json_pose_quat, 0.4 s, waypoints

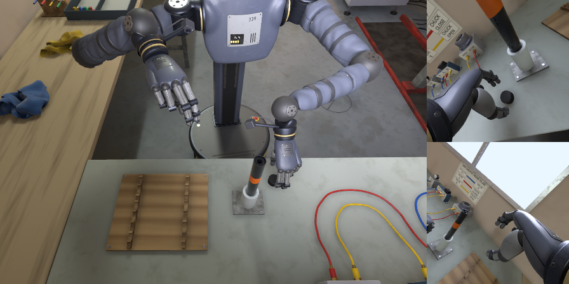R 557 -236 1113, 47 17 -87, 82 28 50, 64, tips 15 7 124, 24 86 125, 6 86 126, -10 40 66, -21 39 59. L 598 23 819, 0 0 -100, -100 0 0, 64, tips 15 -8 124, 24 -86 125, 6 -87 125, -10 -40 66, -22 -39 60. Base. Camera 927 -221 1530, -56 7 -83, 14 99 -1
{"right": {"position": [0.557, -0.236, 1.113], "rotation": [0.149, 0.561, 0.786, 0.212], "gripper": 0.064, "thumb": [0.015, 0.007, 0.124], "index": [0.024, 0.086, 0.125], "middle": [0.006, 0.086, 0.126], "ring": [-0.010, 0.040, 0.066], "little": [-0.021, 0.039, 0.059]}, "left": {"position": [0.598, 0.023, 0.819], "rotation": [0.002, -0.706, 0.709, 0.000], "gripper": 0.064, "thumb": [0.015, -0.008, 0.124], "index": [0.024, -0.086, 0.125], "middle": [0.006, -0.087, 0.125], "ring": [-0.010, -0.040, 0.066], "little": [-0.022, -0.039, 0.060]}, "base": [0.000, 0.000, 0.000]}

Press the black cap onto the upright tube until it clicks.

{"right": {"position": [0.558, -0.235, 1.113], "rotation": [0.149, 0.560, 0.787, 0.212], "middle": [0.006, 0.086, 0.125], "ring": [-0.010, 0.040, 0.065]}, "left": {"position": [0.599, 0.023, 0.801], "gripper": 0.053, "thumb": [0.015, -0.013, 0.124], "index": [0.024, -0.081, 0.125], "middle": [0.006, -0.082, 0.125]}}
